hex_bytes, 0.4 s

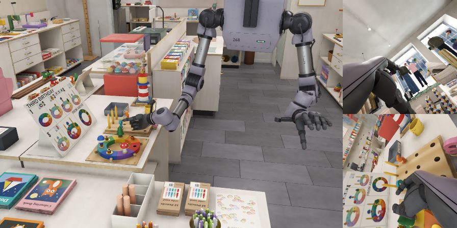R -246 687 1457, -99 5 -15, -10 56 82, 12, tips 15 27 124, 22 65 126, 5 44 74, -11 40 66, -27 37 59. L 476 510 939, -8 45 -89, 3 89 45, 96, tips 15 12 123, 26 -105 124, 5 -106 125, -16 -106 122, -40 -102 103. Base. Camera 779, 0 41 91, 100 1 0

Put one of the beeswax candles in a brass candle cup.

8FA86E8557B5A4EAE4DB4800800800800800800800800800800800800800800800800800800800800800000800800800800800800800800800800800800800800800800800800
